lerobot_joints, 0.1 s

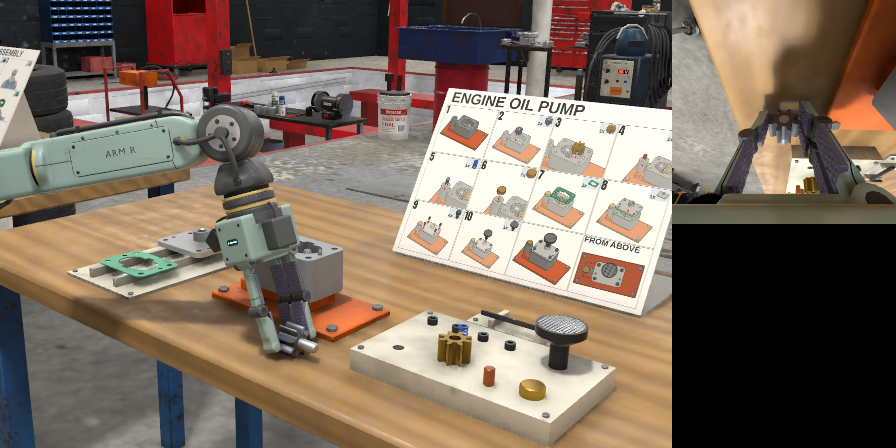R joints -85 81 81 117 -97 -85 32, 651 123 26, 15 -31 -94, 90 44 -1, 36. Torso joints 617. Base. Camera 334 -716 420, 40 87 -28, 91 -41 1
{"j1.pos": -84.6, "j2.pos": 81.3, "j3.pos": 81.2, "j4.pos": 116.7, "j5.pos": -97.2, "j6.pos": -84.7, "j7.pos": 31.9, "grip.pos": 30, "t1.pos": 616.6, "forward.pos": 0.0, "left.pos": 0.0, "turn_left.pos": 0.0}

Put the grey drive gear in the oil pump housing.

{"j1.pos": -84.5, "j2.pos": 81.7, "j3.pos": 80.5, "j4.pos": 116.7, "j5.pos": -97.7, "j6.pos": -85.0, "j7.pos": 31.7, "grip.pos": 20, "t1.pos": 616.7, "forward.pos": 0.0, "left.pos": 0.0, "turn_left.pos": 0.0}
